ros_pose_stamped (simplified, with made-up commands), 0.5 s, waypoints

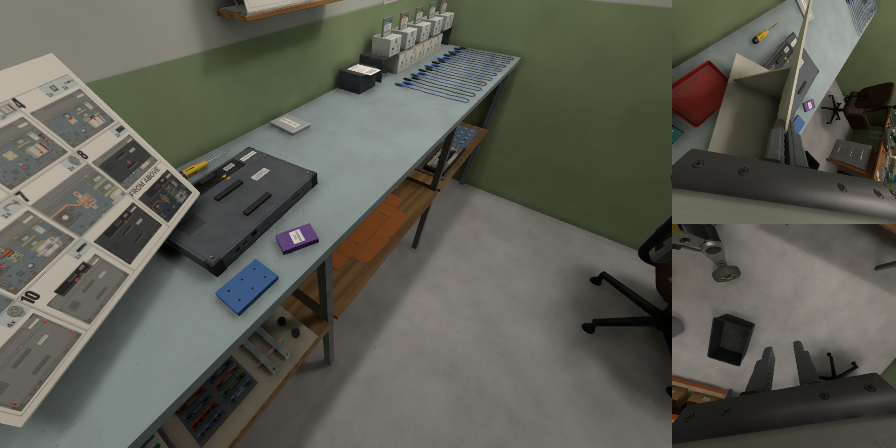R 341 -499 976, 0 0 -100, 100 -8 0, 27. L 424 454 1166, 41 -51 -76, -16 -86 49, 3. Base. Camera 120 -2 1311, 69 -2 -73, -3 -100 0
right_pose: {position: {x: 0.3407, y: -0.4994, z: 0.9763}, orientation: {x: 0.736, y: 0.677, z: -0.002, w: 0.001}}
right_gripper: {position: 0.0274}
left_pose: {position: {x: 0.4242, y: 0.4540, z: 1.1665}, orientation: {x: 0.937, y: -0.019, z: 0.226, w: 0.267}}
left_gripper: {position: 0.0028}
base: {forward: 0.0000, left: 0.0000, turn_left: 0.000}

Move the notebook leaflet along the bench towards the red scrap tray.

right_pose: {position: {x: 0.3405, y: -0.4995, z: 0.9764}, orientation: {x: 0.736, y: 0.677, z: -0.002, w: 0.001}}
left_pose: {position: {x: 0.3310, y: 0.4640, z: 1.1649}, orientation: {x: 0.901, y: -0.250, z: 0.155, w: 0.320}}
left_gripper: {position: 0.0000}
base: {forward: 0.0000, left: -0.0001, turn_left: 0.000}
